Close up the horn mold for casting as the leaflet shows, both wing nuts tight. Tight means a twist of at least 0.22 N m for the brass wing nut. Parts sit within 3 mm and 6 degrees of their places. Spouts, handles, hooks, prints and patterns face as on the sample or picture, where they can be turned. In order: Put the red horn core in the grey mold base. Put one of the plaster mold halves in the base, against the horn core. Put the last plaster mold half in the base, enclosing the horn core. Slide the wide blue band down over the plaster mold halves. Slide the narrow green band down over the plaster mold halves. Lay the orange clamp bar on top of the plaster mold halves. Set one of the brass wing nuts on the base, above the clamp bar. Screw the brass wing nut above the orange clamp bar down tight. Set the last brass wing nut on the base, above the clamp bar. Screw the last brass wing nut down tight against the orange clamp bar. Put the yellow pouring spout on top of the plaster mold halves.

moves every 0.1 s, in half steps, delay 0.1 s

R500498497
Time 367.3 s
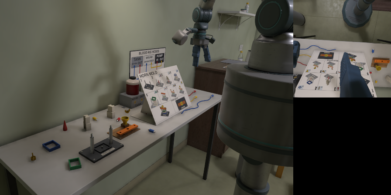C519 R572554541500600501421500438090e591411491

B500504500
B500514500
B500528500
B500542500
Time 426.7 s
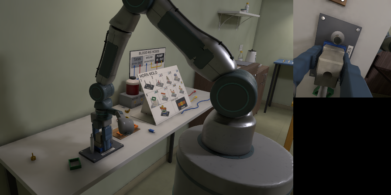C519 R465632451505600498578495438051e499482433

R505508493
hold
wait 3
R505498493
R506484492
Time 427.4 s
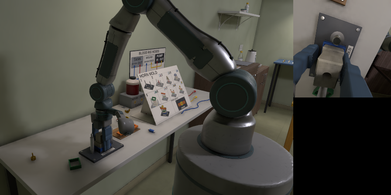C519 R465632451505600498578495438057e500482433

R505456493
R501432492
R488414482500496500500
R472408466499486498500
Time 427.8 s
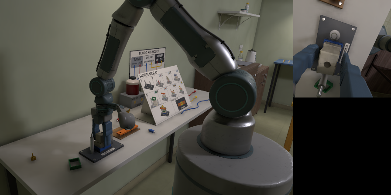C519 R466623450505600498578494438057e504476430

R453424451499462498500
R441448442500440500497
R440470441500430500497
R444486444500430500500
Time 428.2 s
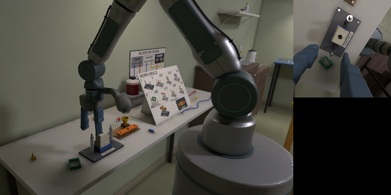C519 R459608442506600498589494455057e509468421

R450508450499432498500
R456530456500434498500
R473558473498440500500
R489576487498448500500
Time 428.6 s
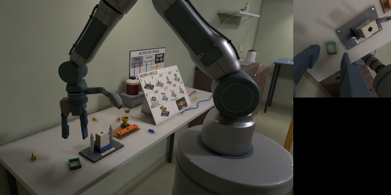C519 R446609430507600502599492512054e502472414

R499576496498462500500
R501566498498476501500
R503548499499490502500
R503530499
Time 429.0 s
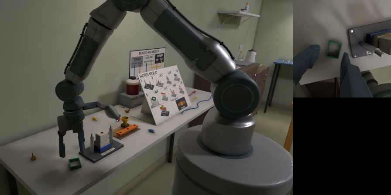C519 R444624429507600503591492541054e493482415

R501512498
hold
R501498498
hold
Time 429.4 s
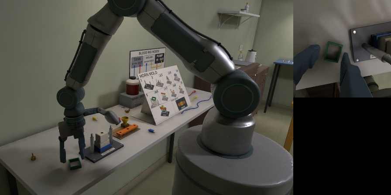C519 R444629429507600503591493542054e491484415

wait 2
R503504499
R503512497
R502522496
R498528495500498500500
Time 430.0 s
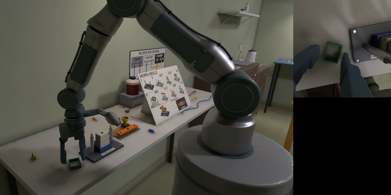C519 R445630429507600503591493541054e491485415

R498524495
R497514497
R499506497
hold
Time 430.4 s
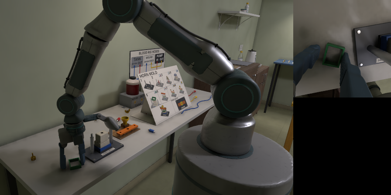C519 R444635428507600503590493542054e488489416

hold
R501498498500500500477
hold
hold
hold
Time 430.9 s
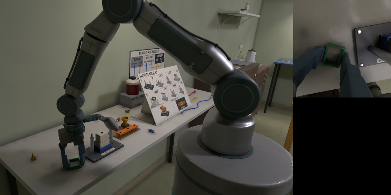C519 R444635428507600503590493542044e488489416

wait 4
R503498499
hold
hold
hold
R501488498
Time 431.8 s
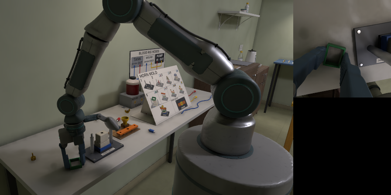C519 R444635428507600503590493542040e488489416

R501476498
R501454498
R503432499
R506410502500506500500
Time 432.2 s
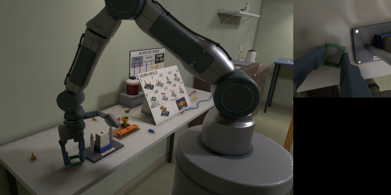C519 R444632428507600503590493542040e490485415

R511400509500514500500
R521412522500532500500
R532434534500552500500
R535452537500562500500
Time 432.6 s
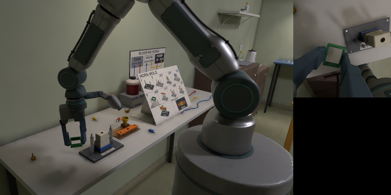C519 R446610431506600502595494531040e502473415

R534458537500562498500
R534462534500562498500
R534464536500562498500
R538464540500564498500
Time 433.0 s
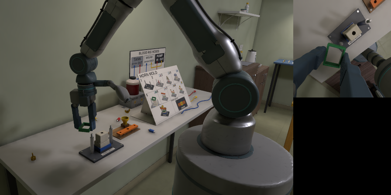C519 R454601439506600499599494484040e511466419

R540470542500562500500
R537502538502548499500
R529542529502532499500
R514566517502516499500
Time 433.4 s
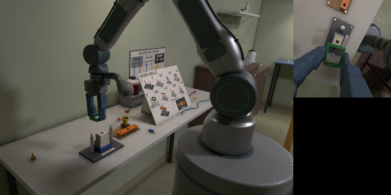C519 R462596449505600496583493444040e518462423

R505568503
R502550496500500500500
R502530496
R500512497
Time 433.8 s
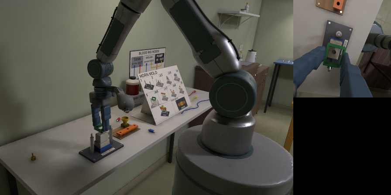C519 R464610451506600495578493438040e511469428

hold
hold
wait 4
R499498496
hold
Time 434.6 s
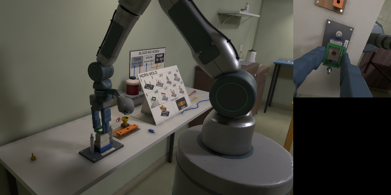C519 R464612451505600495578493438040e510470428

hold
hold
R499502498
R497506500
R497508500500498500500
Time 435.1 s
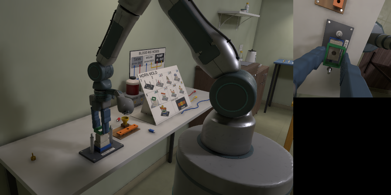C519 R464612451505600495578493438040e510470428

R499508498
R500508497
R500510497
R500510497
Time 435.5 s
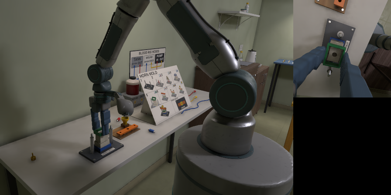C519 R464614451505600495579493439040e509471429

R500510497
R500512497
R500514497
R500516497
